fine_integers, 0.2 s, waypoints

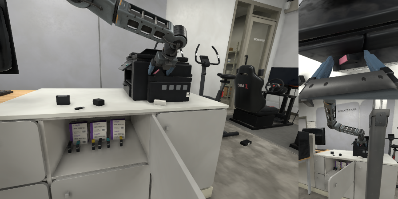R 737 -285 456, 75 -20 -64, -27 -96 -1, 94. Camera 149 156 480, 81 -54 -24, -54 -84 5
73693,-28505,45578,27240,-3808,12880,9400

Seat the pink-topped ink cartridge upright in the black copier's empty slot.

73700,-28563,45319,27241,-3800,12860,9400
